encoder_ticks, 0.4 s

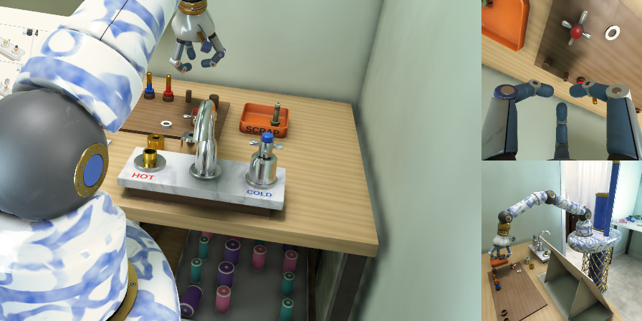R joints 14 57 28 58 -31 50 -74, 752 -9 977, 34 -1 -94, 3 100 0, 27, tips 0 -22 133, 19 11 132, -18 11 132. Torso joints 581. Base. Camera -282 -191 1372, 85 4 -52, 11 -99 10
2203,2700,2365,2712,1698,2622,1207,27,0,-22,133,19,11,132,-18,11,132,581,0,0,2048

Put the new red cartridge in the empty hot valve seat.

2159,2723,2394,2679,1672,2617,1107,28,0,-22,133,18,11,132,-19,11,132,581,0,0,2048
